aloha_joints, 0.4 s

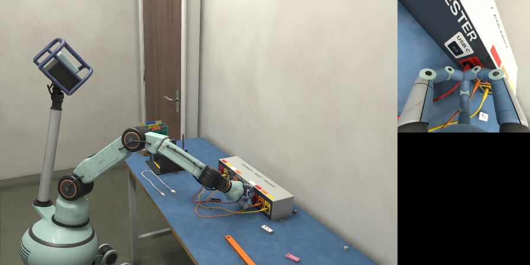R joints 58 35 73 76 41 -23, 532 -557 842, 77 -23 -60, -1 -94 34, 0, tips 0 -9 132, 6 2 134, -7 6 133. Torso joints 22. Base. Camera -595 -1481 1669, 62 70 -34, 75 -66 2
[1.015, 0.619, 1.272, 1.324, 0.718, -0.400, 0.00, 0.000, -0.009, 0.132, 0.006, 0.002, 0.134, -0.007, 0.006, 0.133, 0.022, 0.000, 0.000, 0.000]

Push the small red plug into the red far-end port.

[1.015, 0.618, 1.277, 1.323, 0.719, -0.402, 0.00, 0.000, -0.011, 0.130, 0.008, 0.005, 0.130, -0.008, 0.004, 0.129, 0.022, 0.000, 0.000, 0.000]
